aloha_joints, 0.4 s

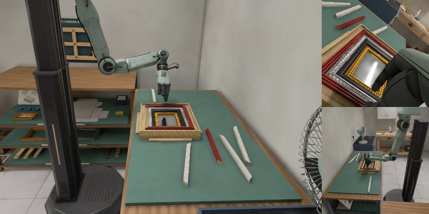R joints -13 9 95 -40 -110 94, 523 -32 116, 0 -4 -100, -5 -100 4, 12, tips 20 34 148, 21 78 150, 8 52 89, -13 48 79. Torso joints 821. Base. Camera 348 -1307 614, 11 91 -40, 99 -10 4
[-0.228, 0.153, 1.652, -0.702, -1.926, 1.638, 0.10, 0.020, 0.034, 0.148, 0.021, 0.078, 0.150, 0.008, 0.052, 0.089, -0.013, 0.048, 0.079, 0.821, 0.000, 0.000, 0.000]

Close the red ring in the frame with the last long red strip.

[-0.231, 0.154, 1.647, -0.710, -1.928, 1.638, 0.10, 0.020, 0.033, 0.148, 0.021, 0.078, 0.150, 0.008, 0.052, 0.090, -0.013, 0.048, 0.079, 0.821, -0.065, 0.000, -0.001]
